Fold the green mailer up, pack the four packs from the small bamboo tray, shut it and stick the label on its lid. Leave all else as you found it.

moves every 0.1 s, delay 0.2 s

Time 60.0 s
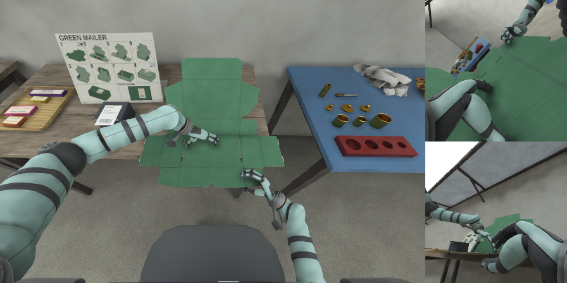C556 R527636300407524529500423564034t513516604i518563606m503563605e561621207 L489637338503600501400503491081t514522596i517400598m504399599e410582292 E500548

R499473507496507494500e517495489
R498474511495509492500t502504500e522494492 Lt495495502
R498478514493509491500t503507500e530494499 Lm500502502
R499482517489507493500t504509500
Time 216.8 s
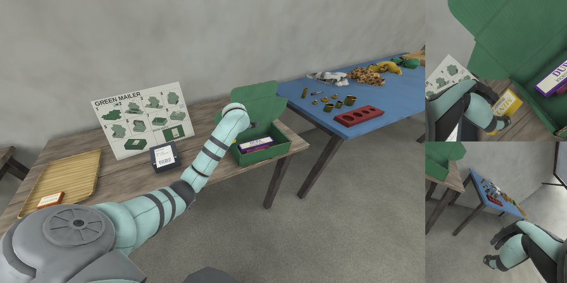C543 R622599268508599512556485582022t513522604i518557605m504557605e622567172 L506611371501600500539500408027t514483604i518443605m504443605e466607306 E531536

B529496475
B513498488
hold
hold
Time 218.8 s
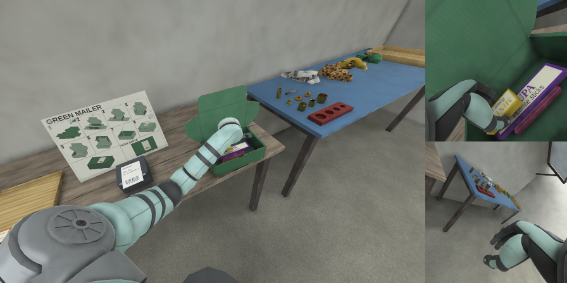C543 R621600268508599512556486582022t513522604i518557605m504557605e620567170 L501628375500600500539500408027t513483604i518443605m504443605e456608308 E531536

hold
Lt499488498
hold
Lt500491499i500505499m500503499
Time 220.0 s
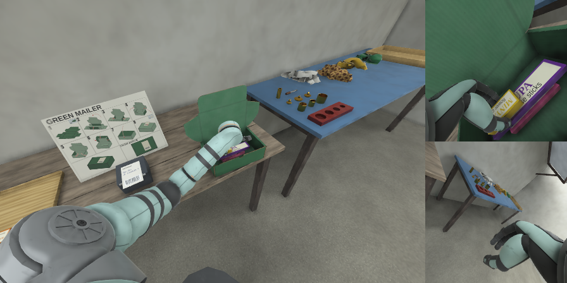C543 R621600268508599512556486582022t513522604i518557605m504557605e620567170 L502630375500600500539500408033t513486605i518440606m504440605e455608308 E531536

hold
hold
hold
L499498499
L499493499
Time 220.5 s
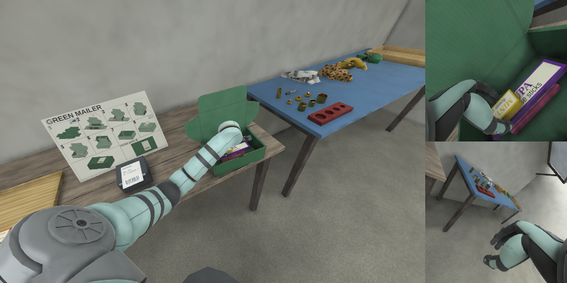C543 R621600268508599512556486582022t513522604i518557605m504557605e620567170 L502630375500600500539500408047t513490605i518431606m504431605e455608308 E531536

L499489500
L499486500
L499483499
L499480498
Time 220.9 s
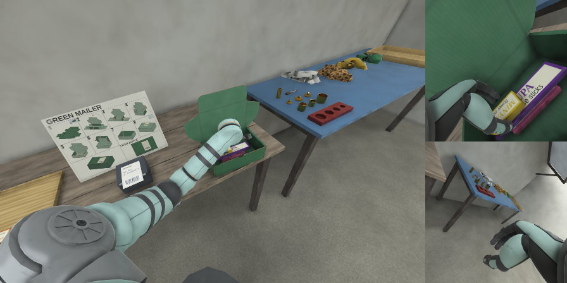C543 R621600268508599512556486582022t513522604i518557605m504557605e620567170 L502628375500600500539500408047t513490605i518431606m504431605e456608308 E531536

L500476496
L502471492
L503468490e519497499
L502479493e512497500
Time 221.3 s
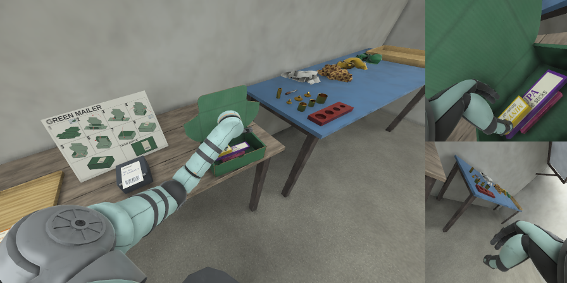C543 R621600268508599512556486582022t513522604i518557605m504557605e620567170 L502618374500600500539500408047t513490605i518431606m504431605e459608308 E531536

L500493497e505498501
hold
L499499500
hold
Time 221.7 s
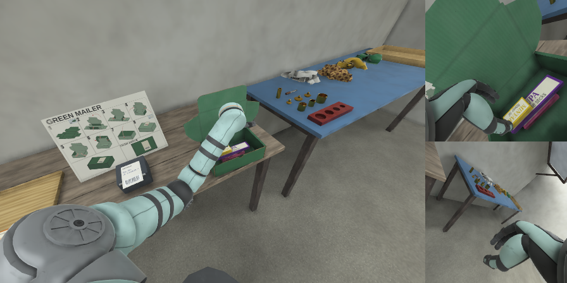C543 R621600268508599512556486582022t513522604i518557605m504557605e620567170 L503611371500600500539500408047t513490605i518431606m504431605e465607307 E531536

hold
B497499505
B487496519
B475491536
B465487550
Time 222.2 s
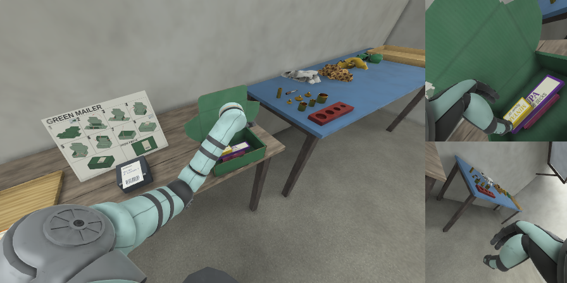C543 R621600267508599512556486582022t513522604i518557605m504557605e620566170 L503611371500600500539500408047t513490605i518431606m504431605e465607307 E531536

B460486557
B462487555
B468489546
B479493530
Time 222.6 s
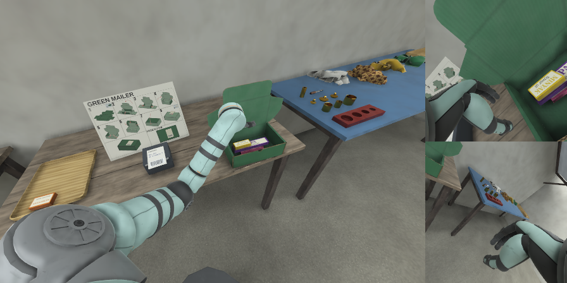C543 R620599267508599512556486582022t513522604i518557605m504557605e620566169 L503611371500600500539500408047t513490605i518431606m504431605e465607306 E531536

B492498513
B499504510
B500511520
B499518534
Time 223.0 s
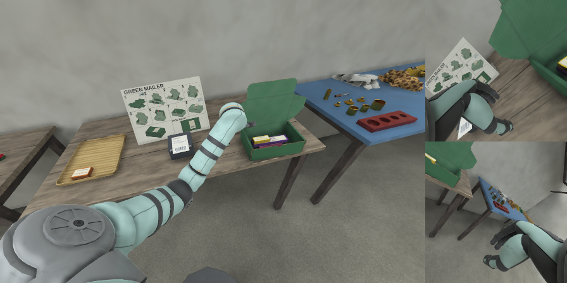C542 R621600269508599512556486582022t513522604i518557605m504557605e621567173 L503611372500600500539500408047t513490605i518431606m504431605e465607310 E531536

B498525547
B497530557
B496534565
B495537570
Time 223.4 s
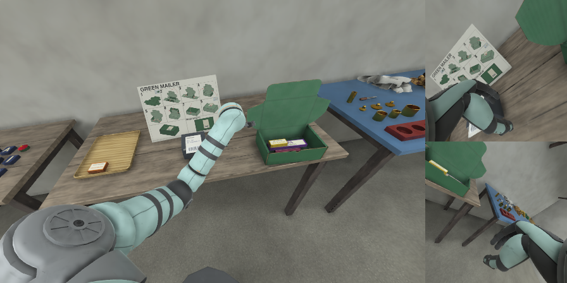C543 R620600268507599512556486582022t513522604i518557605m504557605e619567171 L502611372500600500539500408047t513490605i518431606m504431605e463607307 E531536

B495538572
B496537571
B496535568
B496531561
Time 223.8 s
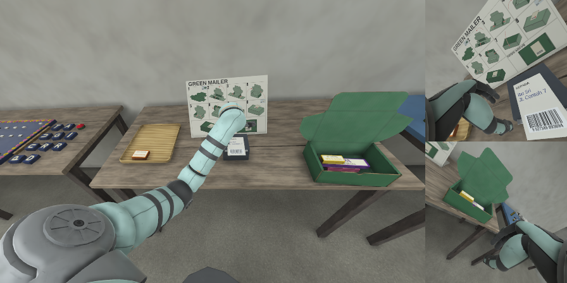C543 R620600268508599512556486582022t513522604i518557605m504557605e620566170 L503611371500600500539500408047t513490605i518431606m504431605e464607307 E531536

B497527551
B498521539
B499514527
B499507513
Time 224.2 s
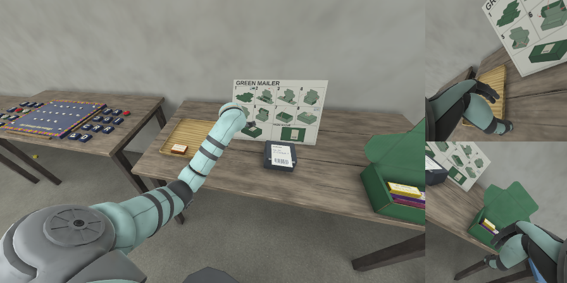C543 R621599267508599511556486582022t513522604i518557605m504557605e621566170 L503611371500600500539500408047t513490605i518431606m504431605e466607306 E531536

hold
hold
hold
hold
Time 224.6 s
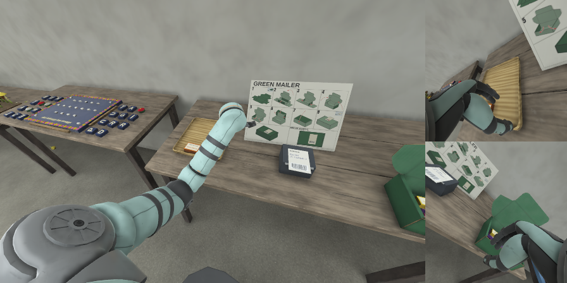C543 R621600267508599512556486582022t513522604i518557605m504557605e621567170 L503611371500600500539500408047t513490605i518431606m504431605e465607307 E531536

hold
hold
hold
hold
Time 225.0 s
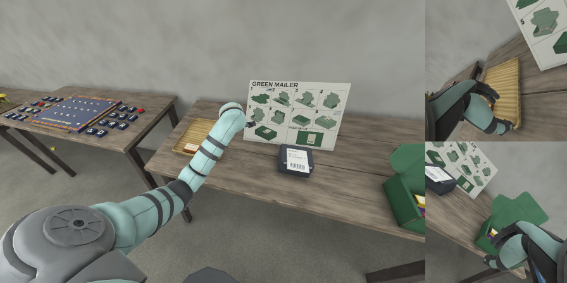C543 R621600268508599512556486582022t513522604i518557605m504557605e620567170 L503611371500600500539500408047t513490605i518431606m504431605e465607307 E531536

L485501506500507500500t500503500i500497500m500497500
L471504513500514500500t500509500i500491500m500492500
L464505515500517500500m500492500
L464505515500517499500
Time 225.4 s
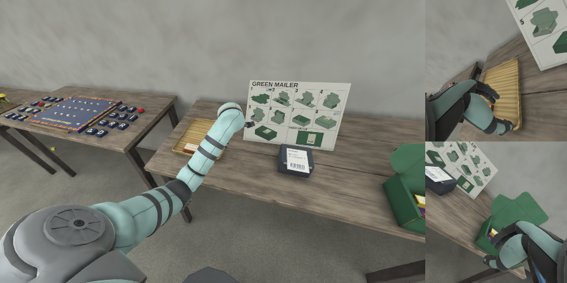C543 R620600268508599512556486582022t513522604i518557605m504557605e619567171 L500612373500600500535500406048t513491605i518430606m504430605e461607308 E531536

L466505515500517499500e450490506
L467505515500517500500e453488504
L467504515500516500500
L467504515500516499500
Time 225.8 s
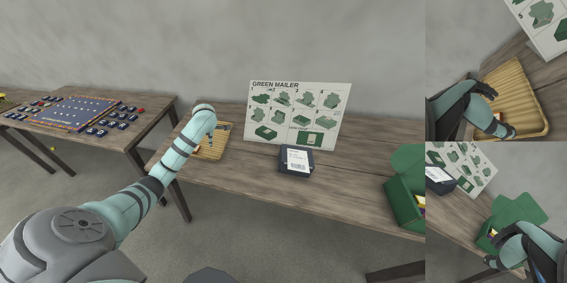C543 R621600268508599512556486582022t513522604i518557605m504557605e620567170 L486615379500600500509500400064t513499605i518422606m504422605e439605311 E531536

L466504514500517499500
L466504514500517500500
L467504515500516500500
L469504514501515500500
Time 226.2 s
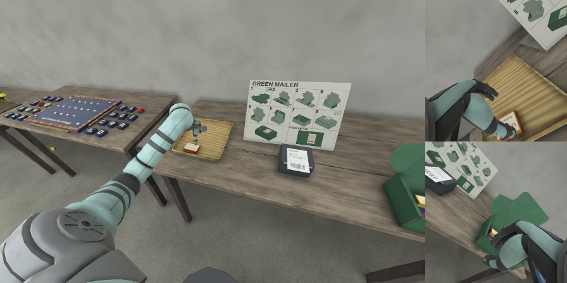C543 R621600268508599512556486582022t513522604i518557605m504557605e620566170 L471617386500600500483500401065t513499605i518422606m504422605e422600310 E531536

L481502508501509500500
hold
hold
L500498499500500500500
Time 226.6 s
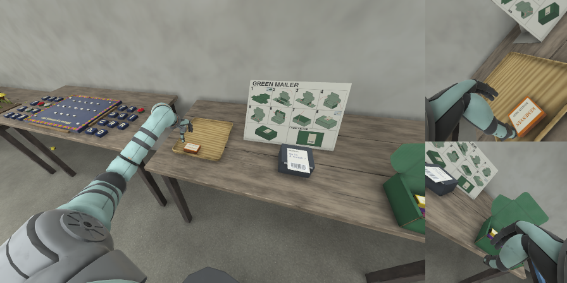C543 R621599268508599512556486582022t513522604i518557605m504557605e621566170 L459619392500600500463500407065t513499605i518422606m504422605e415596309 E531536

hold
hold
L504513497500501500500t500499500i500501500m500501500
L508527495t500497500i500502500
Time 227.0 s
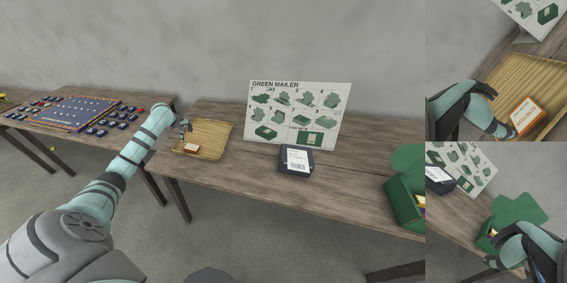C543 R621600268508599512556486582022t513522604i518557605m504557605e620566170 L459619392500600500463500407065t513499605i518422606m504422605e415596310 E531536

L507528496500501500500t500485500i499510500m500506499
L504523497t500498500i500501500m500501500
L502518498t500502500
L500514499
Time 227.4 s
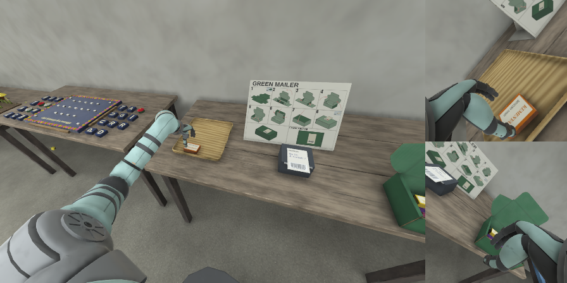C543 R621600268508599512556486582022t513522604i518557605m504557605e620566170 L462628391500600500462500408059t513496605i518425606m504424605e416599307 E531536

L500512499
L500511499m500499500
L500506499i500499500
hold
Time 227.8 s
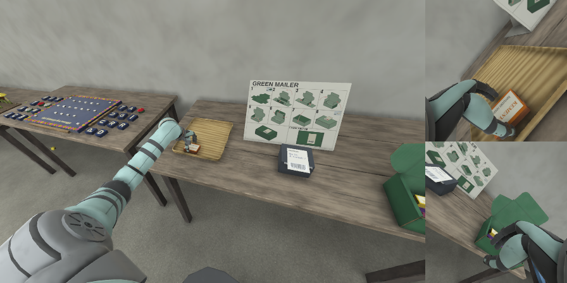C543 R621599268508599512556486582022t513522604i518557605m504557605e620566170 L462636391500600500462500408060t513497605i518424606m504424605e418602306 E531536

hold
hold
Lt500498500i500504500m500505500
hold
Lm500505500
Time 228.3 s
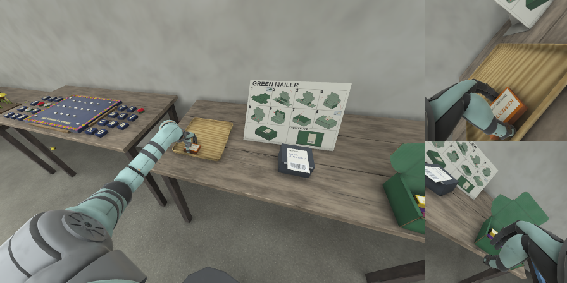C543 R621600268508599512556486582022t513522604i518557605m504557605e620566170 L462638391500600500462500408061t513497605i518423606m504423605e418603305 E531536

Lt500498500i500504500m500505500
Lt500498500i500504500m500505500
Lt500498500i500504500m500505500
Lt500498500i500504500m500505500
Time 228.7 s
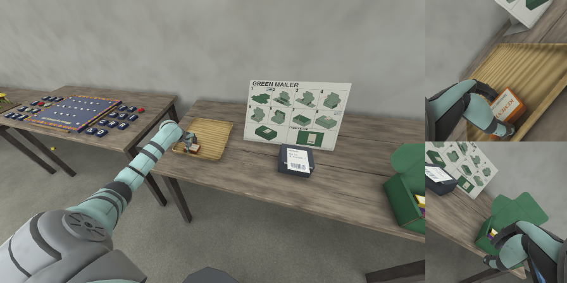C543 R621600268508599512556486582022t513522604i518557605m504557605e620566170 L462638391500600500462500408054t513495605i518428606m504430605e418603305 E531536

Lt500497500i500504500m500505500
Lt500502500i500505500m500501500
Li500505500
Li500505500
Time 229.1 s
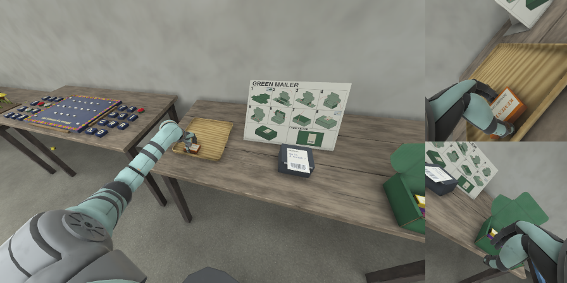C543 R621600268508599512556486582022t513522604i518557605m504557605e620566170 L462638391500600500462500408048t513494605i518433606m504434606e418603305 E531536

Lt500496500i500502500m500502500
Lt500490500i500503499m500504499
Lt501486500i500505499m500505499
L499495499
L500489499t501489499i500507499
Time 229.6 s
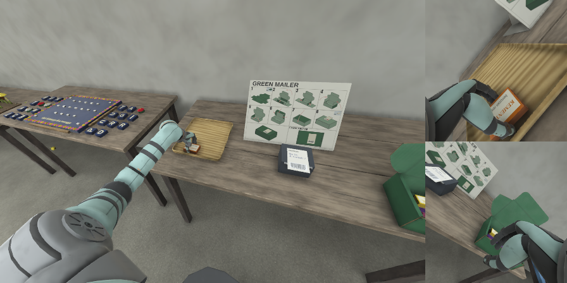C543 R621600268508599512556486582022t513522604i518557605m504557605e620566170 L462638391500600500462500408047t513495605i518436606m504435606e418603305 E531536

L500484499
L500480499
L501475498
L503469497
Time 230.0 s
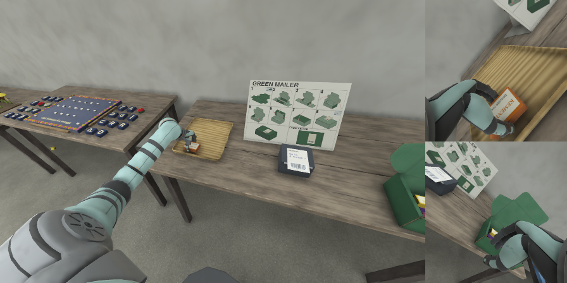C543 R621599268508599512556486582022t513522604i518557605m504557605e620566170 L462634391500600500462500408045t513494605i518436605m504436605e417601306 E531536

L511469492
L525474482500501500500
L536482475500502500500e512505502
L541489472500502500500e517509501
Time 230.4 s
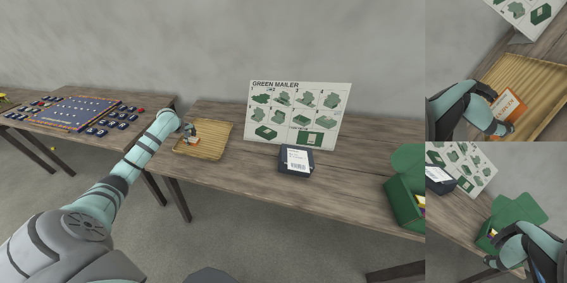C543 R621599268508599512556486582022t513522604i518557605m504557605e620566170 L465623389500600500462500408045t513494605i518436605m504436605e416598308 E531536

L542493471500502500500
L542496471499502500500
L542495471499502499500
L541495471500502499500
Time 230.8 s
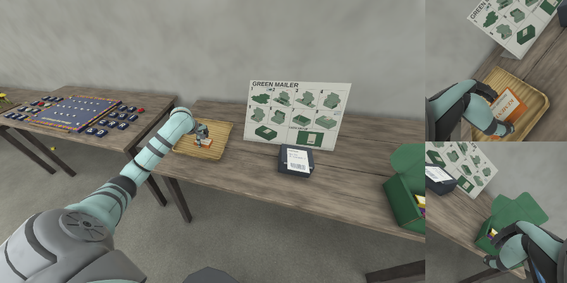C543 R621600268508599512556486582022t513522604i518557605m504557605e620567170 L482618378500600501459500409045t513494605i518436605m504436605e422601309 E531536

L541495471500502500500
L541495470499502500500
L541495471
L542495471500502499500
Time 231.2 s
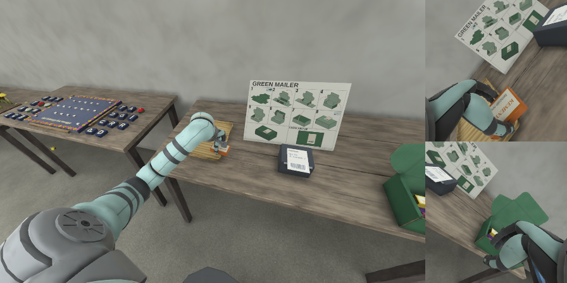C543 R621600268508599512556486582022t513522604i518557605m504557605e620567170 L499616366500600500457500410045t513494605i518436605m504436605e433604310 E531536

L542495471
L541495471500502500500
L541495471499502500500
L540495471499502499500
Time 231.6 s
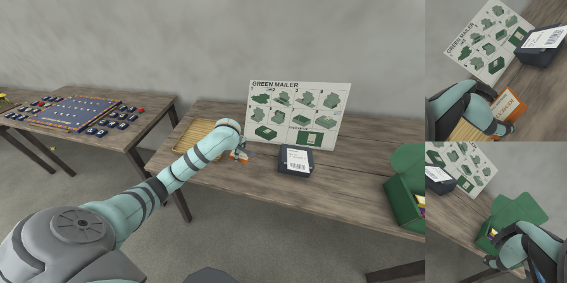C543 R621600268508599512556486582022t513522604i518557605m504557605e620567170 L520615352500600500455500411045t513494605i518436605m504436605e447607310 E531536

L540495471500502499500
L541495471500502500500
L541495471500502500500e534490496
L541495471500502499500e528481507
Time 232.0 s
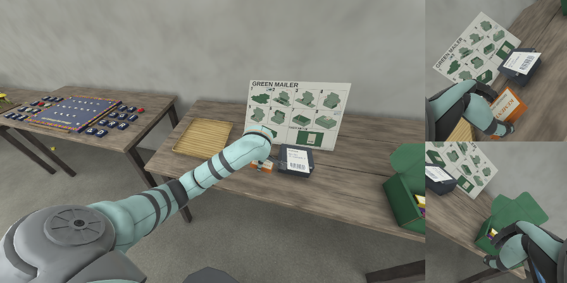C543 R621600268508599512556486582022t513522604i518557605m504557605e620566170 L539613339500600500452500412045t513494605i518436605m504436605e464607307 E531536

L540495471500502499500e526473514
L539495472500502499500e528469514
L530495479e523474509
L513497491e511486504
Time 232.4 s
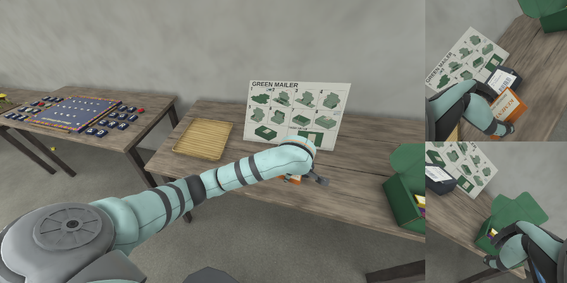C543 R621600268508599512556486582022t513522604i518557605m504557605e620567171 L558612326500600500450500414045t513494605i518436605m504436605e478600309 E531536

hold
L497498500
hold
B500498500
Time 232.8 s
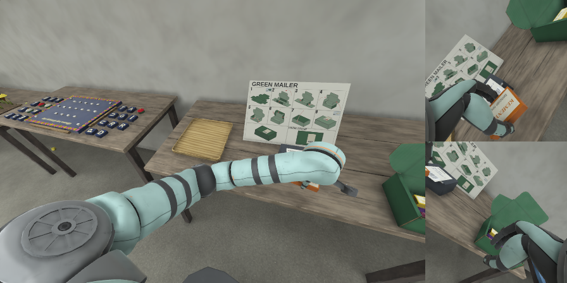C543 R620600268508599512556486582022t513522604i518557605m504557605e619567171 L566611321500600500449500414045t513494605i518436605m504436605e484593311 E531536

B501493501
B503485502
B505477504
L502499498500500501500 B506470505
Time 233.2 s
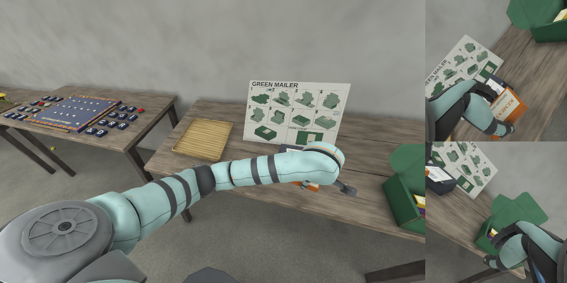C543 R621600268508599512556486582022t513522604i518557605m504557605e621567170 L566611321501600500449500414045t513494605i518436605m504436605e485593310 E531536

B508463505
B509457506
B510451508
L500498499 B511446508
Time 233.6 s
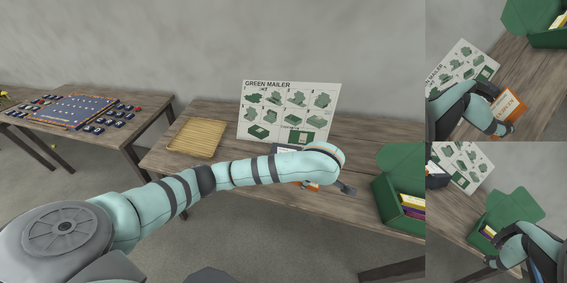C543 R621600268508599512556486582022t513522604i518557605m504557605e621567170 L566611321500600500449500414045t513494605i518436605m504436605e485593311 E531536

B512442509
B513438509
B513435510
B514433510
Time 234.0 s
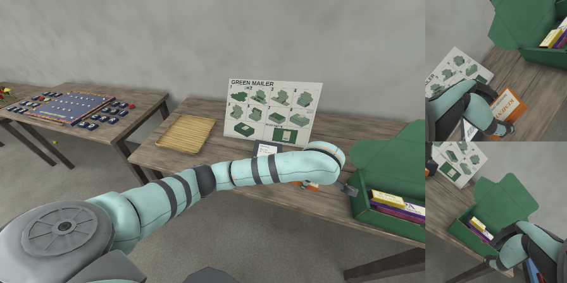C543 R621600268508599512556486582022t513522604i518557605m504557605e620567170 L566611321500600500449500414045t513494605i518436605m504436605e484593311 E531536

B514432510
B514432510
B514433510
B514435510
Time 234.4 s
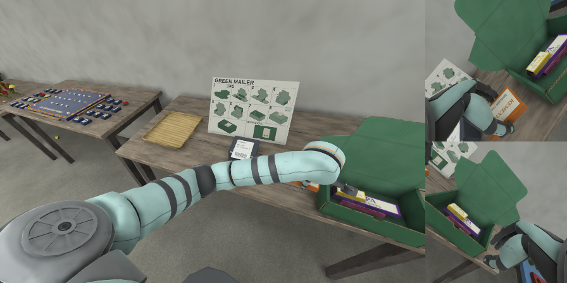C543 R621600268508599512556486582022t513522604i518557605m504557605e620567171 L566611321500600500449500414045t513494605i518436605m504436605e484593311 E531536

B513438510
B512442509
B511445508
B510450507
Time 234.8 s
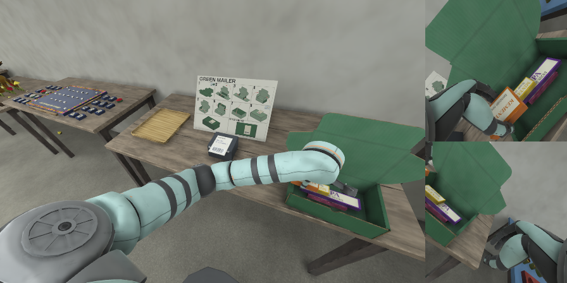C543 R620600268508599512556486582022t513522604i518557605m504557605e619567171 L566611321500600500449500414045t513494605i518436605m504436605e483593311 E531536

B509456507
B508462506
B506469504
B505477503
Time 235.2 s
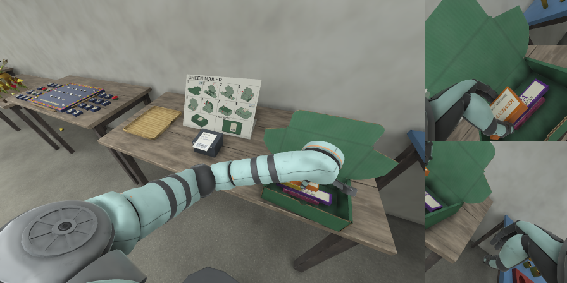C543 R620600268507599512556486582022t513522604i518557605m504557605e619567171 L565611321500600500449500414045t513494605i518436605m504436605e483593311 E531536

B503484503
B502492502
hold
hold
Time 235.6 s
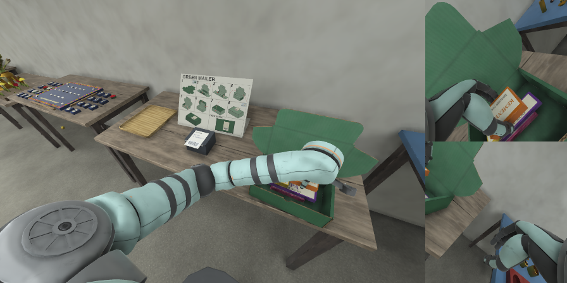C543 R620600268507599512556486582022t513522604i518557605m504557605e619567171 L565611321500600500449500414045t513494605i518436605m504436605e482593311 E531536

hold
hold
hold
hold
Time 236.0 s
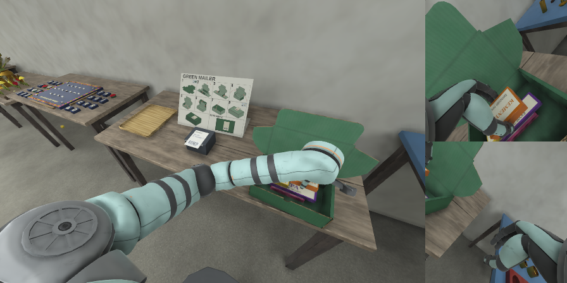C543 R620600268508599512556486582022t513522604i518557605m504557605e620567170 L566611321500600500449500414045t513494605i518436605m504436605e484593311 E531536

hold
hold
L504513502
L509527504
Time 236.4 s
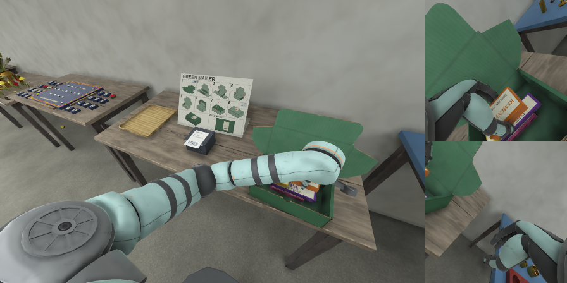C543 R620600268508599512556486582022t513522604i518557605m504557605e620567171 L566611321500600500449500414045t513494605i518436605m504436605e484593311 E531536

L508528504
L505523503
L502518501
L500515500
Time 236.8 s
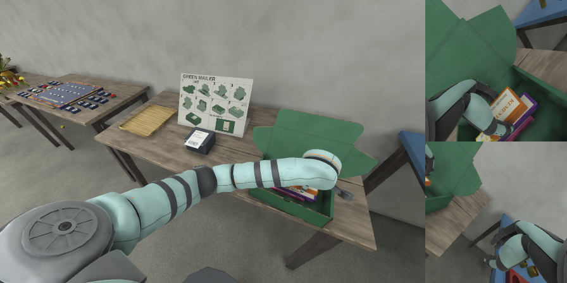C543 R621600268508599512556486582022t513522604i518557605m504557605e620567171 L569621322500600500449500414045t513494605i518436605m504436605e484594310 E531536

L499512500
L498510500
L498505500
hold
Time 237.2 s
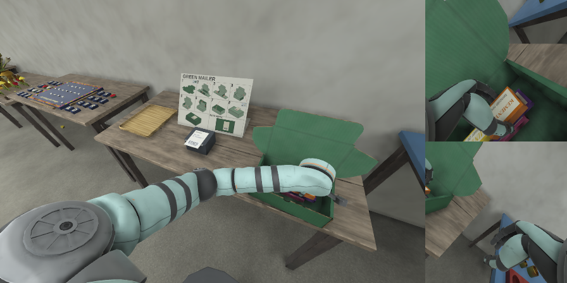C543 R620600268508599512556486582022t513522604i518557605m504557605e620567171 L570628323500600500449500414045t513494605i518436605m504436605e484596309 E531536

hold
hold
E491503
E467510
E436520
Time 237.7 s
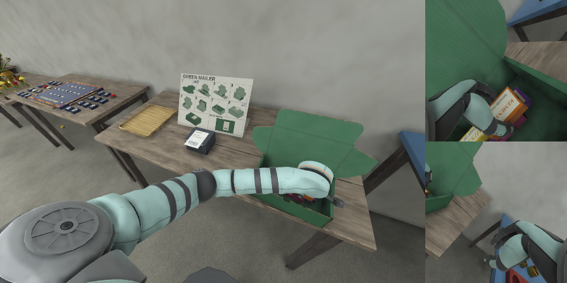C543 R620600268508599512556486582022t513522604i518557605m504557605e620567171 L570630323500600500449500414045t513494605i518436605m504436605e483596309 E531536

E410529
E401532
E412528
E442519
